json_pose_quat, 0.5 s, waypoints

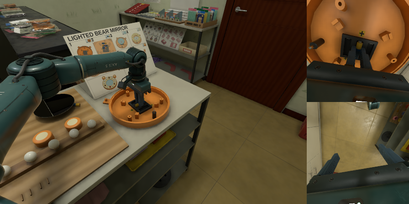R 341 -338 207, 0 0 -100, 0 100 0, 110. L 587 238 25, 0 0 -100, 53 85 0, 13. Base. Head 17 39. Camera 111 25 448, 74 23 -63, 30 -96 0
{"right": {"position": [0.341, -0.338, 0.207], "rotation": [0.000, 0.000, 1.000, 0.000], "gripper": 0.110}, "left": {"position": [0.587, 0.238, 0.025], "rotation": [0.001, 0.277, 0.961, -0.001], "gripper": 0.013}, "base": [0.000, 0.000, 0.000], "head": [0.301, 0.682]}

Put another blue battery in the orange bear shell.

{"left": {"position": [0.587, 0.238, 0.038], "gripper": 0.028}, "head": [0.299, 0.682]}
